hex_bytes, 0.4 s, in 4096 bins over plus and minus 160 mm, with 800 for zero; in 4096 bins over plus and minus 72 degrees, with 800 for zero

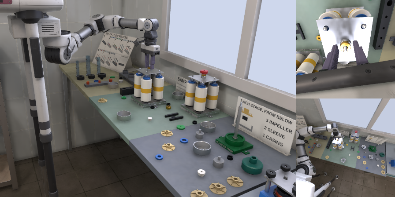R 23 374 1452, 1 100 0, -63 0 78, 34. Base. Camera 588, 1 36 93, 100 -4 0

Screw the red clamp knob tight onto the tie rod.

76884D62D8057FF76D857800800800
